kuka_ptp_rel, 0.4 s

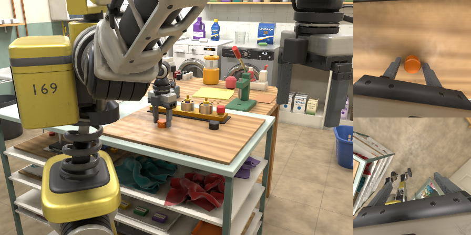R joints -9 124 21 117 -56 83 -146, 342 -317 314, 0 0 -100, 0 -100 0, 110. L joints 54 89 -82 115 77 -65 58, 307 414 31, 0 0 -100, 50 -87 0, 58. Torso joints 484. Base. Camera -26 -730 482, 31 89 -34, 95 -33 0

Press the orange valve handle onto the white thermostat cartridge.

L: PTP_REL {A1 0.08, A2 -0.09, A3 0.12, A4 -0.02, A5 0.08, A6 -0.22, A7 0.02}
L: GRIP(28.7)
